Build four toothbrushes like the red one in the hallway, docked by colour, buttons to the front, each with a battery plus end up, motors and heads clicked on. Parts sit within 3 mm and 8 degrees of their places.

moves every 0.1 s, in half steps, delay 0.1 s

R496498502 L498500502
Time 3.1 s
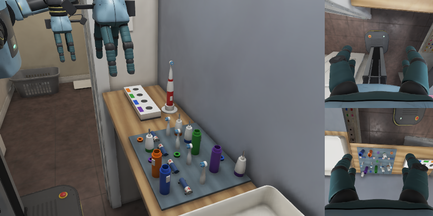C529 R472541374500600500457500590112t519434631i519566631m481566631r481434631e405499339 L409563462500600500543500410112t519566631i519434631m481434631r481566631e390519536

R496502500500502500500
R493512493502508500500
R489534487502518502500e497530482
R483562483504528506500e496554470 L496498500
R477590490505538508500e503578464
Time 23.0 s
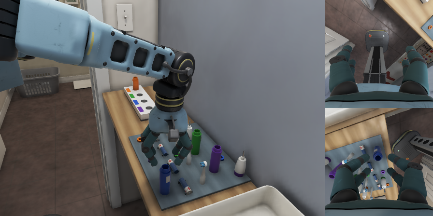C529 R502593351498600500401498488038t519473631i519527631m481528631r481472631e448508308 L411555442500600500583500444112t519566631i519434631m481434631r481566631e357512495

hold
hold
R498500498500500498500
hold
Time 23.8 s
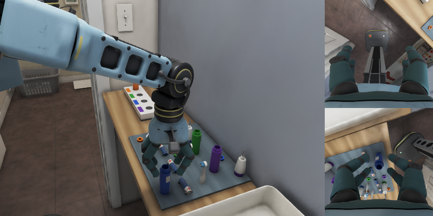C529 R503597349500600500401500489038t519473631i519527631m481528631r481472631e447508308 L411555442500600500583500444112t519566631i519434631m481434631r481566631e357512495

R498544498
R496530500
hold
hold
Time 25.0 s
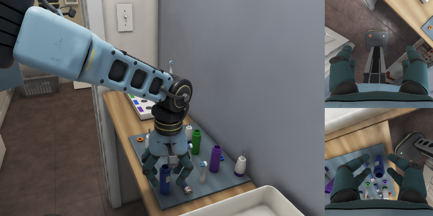C529 R503603349500600500401500489038t519473631i519527631m481528631r481472631e450509309 L411555442500600500583500444112t519566631i519434631m481434631r481566631e357512495

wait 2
Rm500496501r500504501
Rm500491498r500509498
Rm500491498r500509498
Rm500491498r500509498
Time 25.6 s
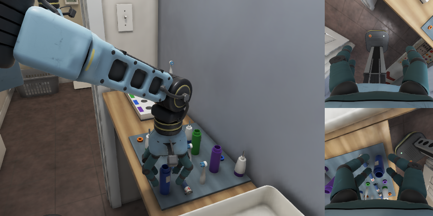C529 R503603349500600500401500489038t519473631i519527631m481523630r481478631e450509309 L411555442500600500583500444112t519566631i519434631m481434631r481566631e357512495

Rm500491497r500509497
Rm500491497r500509497
hold
hold
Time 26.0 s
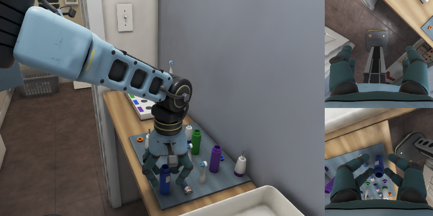C529 R503603349500600500401500489038t519473631i519527631m481520629r481480630e450509309 L411555442500600500583500444112t519566631i519434631m481434631r481566631e357512495

hold
R498482504500508500500
R497466514502516500500
R497450540504528500500e496500498
R495444568506538502500e512508503
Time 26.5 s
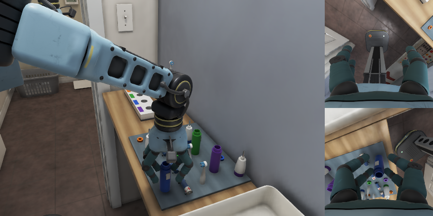C529 R502599351500600501400500496038t519473631i519527631m481520629r481480630e449508308 L411555442500600500583500444112t519566631i519434631m481434631r481566631e357511495

R494444594506544502500
R491448612508546505500
R486454623508548505500
R481460633508548505500
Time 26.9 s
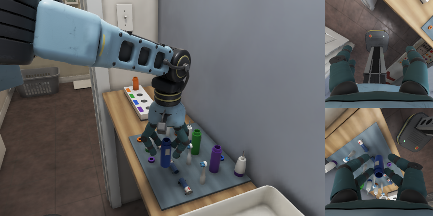C529 R501591367498600504402498521038t519473631i519527631m481520629r481480630e455510310 L411555442500600500583500444112t519566631i519434631m481434631r481566631e357511495

R477464637506548504500
R475468638506548504500
R473474640506548504500
R471478640506548504500
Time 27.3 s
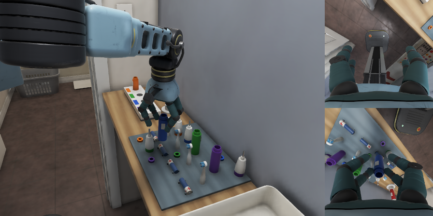C529 R498586389497600507411495545038t519473631i519527631m481520629r481480630e467514318 L411555442500600500583500444112t519566631i519434631m481434631r481566631e357511495

R469482640504548504500
R465484640502548504500
R462488641500548504500
R460490641500548504500
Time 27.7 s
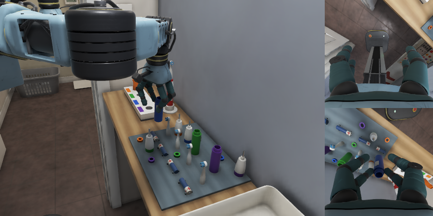C529 R493584411497600508426492567038t519473631i519527631m481520629r481480630e481523332 L411555442500600500583500444112t519566631i519434631m481434631r481566631e357511495

R460494641498548504500
R461496639498550502500e551556637
R459500637496550502500e539550644
R459504637496550500500e526540649
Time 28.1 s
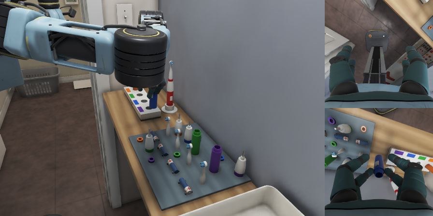C529 R487583434497600507446493584038t519473631i519527631m481520629r481480630e490533353 L412555442500600500583500444112t519566631i519434631m481434631r481566631e357511495

R459508633494548500500
R461510629494548498500
R462514621494548498500
R463522615494548498500
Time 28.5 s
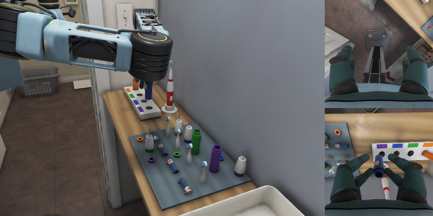C529 R481585454498600503470497595038t519473631i519527631m481520629r481480630e491538377 L411555442500600500583500444112t519566631i519434631m481434631r481566631e357511495

R468530604494548498500
R471538590494548496500
R479544562496540496500
R487544537498528498500
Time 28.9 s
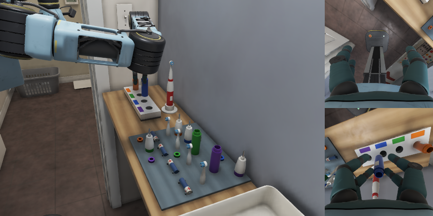C529 R476590469499600499495501600038t519473631i519527631m481520629r481480630e486541394 L411555442500600500583500444112t519566631i519434631m481434631r481566631e358511495

R495534516500516498500
hold
hold
hold
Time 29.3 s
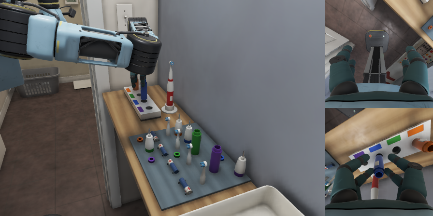C529 R476595471500600499502501600038t519473631i519527631m481520629r481480630e485543396 L411555442500600500583500444112t519566631i519434631m481434631r481566631e357511495

hold
hold
R498504498502500500500
R496510498504500500500
R496516498
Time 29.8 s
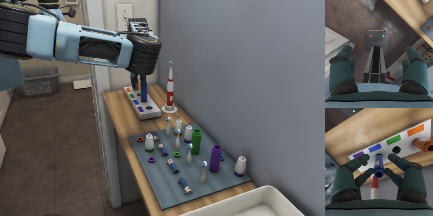C529 R476595471500600500502500600038t519473631i519527631m481520629r481480630e485543395 L411555442500600500583500444112t519566631i519434631m481434631r481566631e357511495

R496520500
R498526500
R498530500
R498532498
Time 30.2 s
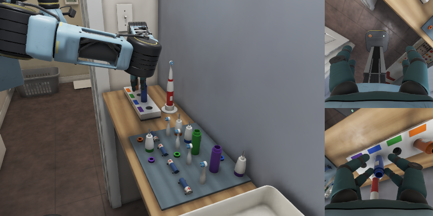C529 R476599472500600501502499600038t519473631i519527631m481520629r481480630e484545395 L411555442500600500583500444112t519566631i519434631m481434631r481566631e357511495

R496528498
R496520498
hold
hold
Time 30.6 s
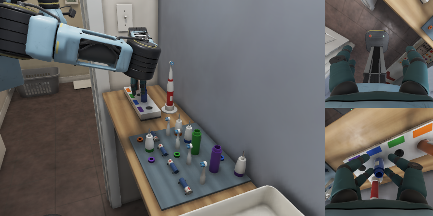C529 R476603471500600501502499600038t519473631i519527631m481520629r481481630e484546395 L411555442500600500583500444112t519566631i519434631m481434631r481566631e357511495

hold
Rm500506500r500494500
Rm500505500r500495500
Rm500505499r500495499
Rm500507500r500493500
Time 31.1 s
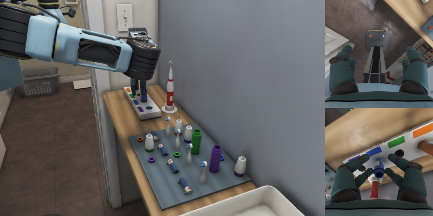C529 R476603471500600501502499600038t519473631i519527631m481524629r481477629e484547395 L411555442500600500583500444112t519566631i519434631m481434631r481566631e357511495

Rm500505501r500495501
Rm500503501
Rm500501501
Rm500500501r500500501
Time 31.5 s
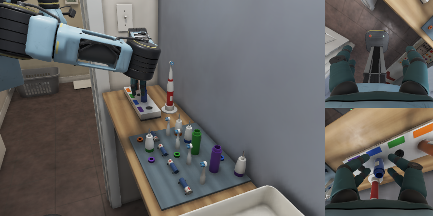C529 R476603471500600501502499600038t519473631i519527631m481529631r481471631e484547395 L411555442500600500583500444112t519566631i519434631m481434631r481566631e357511495

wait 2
R498472500t500505500i500496500m500490500r500509500
R500444496r500505500e508472501
R506424478498504502500t500505500i500495500m500496500r500505500
R514422453498510502500t500505500i500496500m500497500r500504500
R527444418498518506500i500496500r500504500
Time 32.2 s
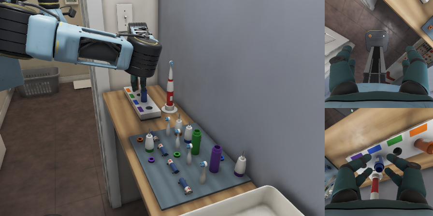C529 R476595470499600501503499600029t519478631i519523631m481521631r481477631e486542392 L411555442500600500583500444112t519566631i519434631m481434631r481566631e357511495

R537470389496526506500t500504499i500495499m500494499r500505499
R545492367495530508500t500501500i500498500m500499500r500502500
R548500359493532507500t500506498i500492498m500492498r500508498
R548504357494534505500t500499501i500500501m500501501r500500501
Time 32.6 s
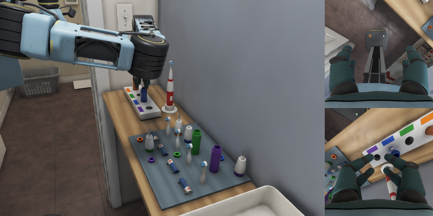C529 R482591454496600500516501599021t519482631i519519630m481518630r481482630e490540374 L411555442500600500583500444112t519566631i519434631m481434631r481566631e357511495

R546504357494536504500
R544504355496540502500t500497501i500503501
R544502355496540502500
R544504355496544500500
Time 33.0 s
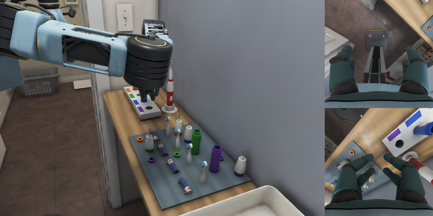C529 R490591431494600499535503593021t519481631i519518631m481518631r481482631e489535353 L411555442500600500583500444112t519566631i519434631m481434631r481566631e357511495

R544504355496544498500r500499500
R540506357498548498500
R537508361498548496500
R533510368498550496500
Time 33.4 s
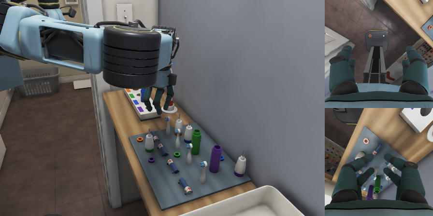C529 R498593409494600499557504582022t519481631i519519631m481519631r481481631e482524333 L411555442500600500583500444112t519566631i519434631m481434631r481566631e357511495

R530514378498550494500e440448427
R525522388500550494500
R520532401500550494500
R512552425500542496500
